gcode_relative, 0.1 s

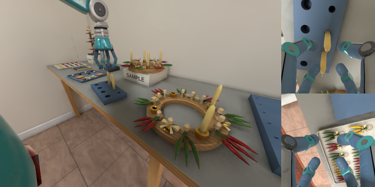R 358 -321 245, -1 0 -100, 47 -88 -1, 40, tips 0 -27 123, 26 0 123, 0 27 123, -27 0 123. L 420 490 128, 0 0 -100, 75 66 0, 39, tips 0 26 123, 27 0 123, 0 -26 123, -27 0 123. Base. Head 38 29. Camera 148 57 234, 69 55 -48, 62 -78 0

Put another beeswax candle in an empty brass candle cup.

T1 G91 G1 X0.0 Y0.0 Z0.0 A0.0 B0.0 C0.0 S40.0
T2 G91 G1 X-0.7 Y0.6 Z-4.8 A0.0 B0.0 C0.0 S31.6
T2 M100 (thumb) 0.0 -2.5 0.0
T2 M100 (index) -2.6 0.0 0.0
T2 M100 (middle) 0.0 2.6 0.0
T2 M100 (ring) 2.6 0.0 0.0
